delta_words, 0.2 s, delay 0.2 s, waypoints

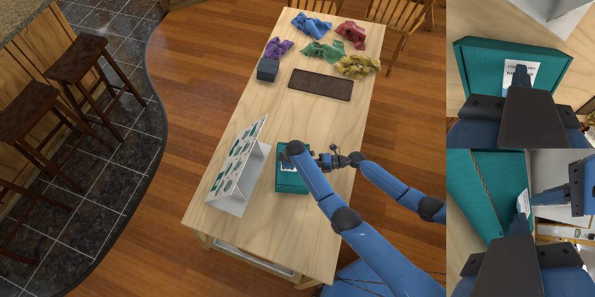R 298 1204 581, -92 37 12, -37 -93 5, 0. L 208 1194 586, -4 98 21, 12 -21 97, 0. Base. Camera 1296, -6 87 49, 100 7 0

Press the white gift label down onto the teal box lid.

R right 0 tipaway 0 open 10 L down 25 tipaway 0 B500500500
